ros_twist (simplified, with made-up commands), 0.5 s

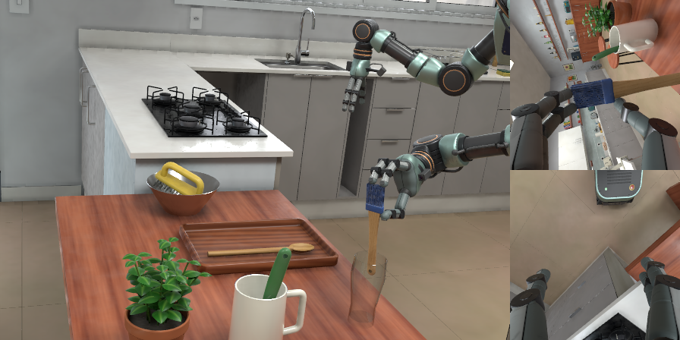R 544 -237 293, 0 0 -100, 0 100 0, 126, tips 0 -75 146, 12 74 147, -12 74 147. L 221 589 297, 17 97 -19, -29 -14 -95, 56, tips 0 36 146, 12 -40 147, -12 -34 147. Camera -42 1776 721, 39 -86 -31, -89 -44 9

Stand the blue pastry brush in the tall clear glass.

right_twist: {linear: {x: 0.001, y: 0.000, z: 0.000}, angular: {x: 0.00, y: 0.00, z: 0.00}}
right_gripper: {position: 0.126}
right_thumb: {thumb_x: 0.000, thumb_y: 0.000, thumb_z: 0.000}
right_index: {index_x: 0.000, index_y: 0.000, index_z: 0.000}
right_middle: {middle_x: 0.000, middle_y: 0.000, middle_z: 0.000}
left_twist: {linear: {x: 0.004, y: -0.001, z: -0.153}, angular: {x: 0.00, y: 0.00, z: 0.00}}
left_gripper: {position: 0.041}
left_thumb: {thumb_x: 0.000, thumb_y: 0.000, thumb_z: 0.000}
left_index: {index_x: 0.000, index_y: 0.000, index_z: 0.000}
left_middle: {middle_x: 0.000, middle_y: 0.000, middle_z: 0.000}
